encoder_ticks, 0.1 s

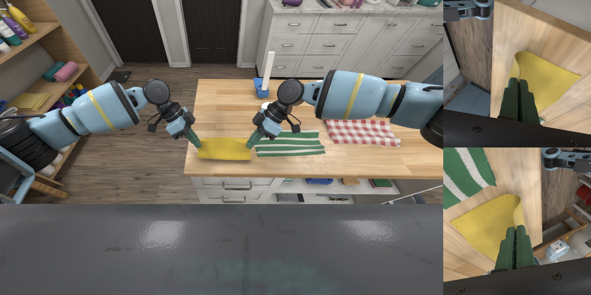R joints 106 36 -107 90 124 -61 -45, 462 -100 923, -28 49 -83, -95 0 32, 2. L joints 88 35 -80 89 106 -75 -37, 464 85 925, -27 -50 -82, 95 0 -31, 2. Torso joints 470. Base. Head 0 56. Camera 142 0 1378, 56 0 -83, 0 -100 0
3253,2455,833,3070,3459,1355,1533,2,3050,2442,1135,3060,3255,1199,1626,2,470,0,0,2048,2048,2685

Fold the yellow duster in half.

3220,2414,850,2967,3515,1276,1498,0,3044,2397,1140,2955,3306,1139,1591,0,470,0,0,2048,2050,2685
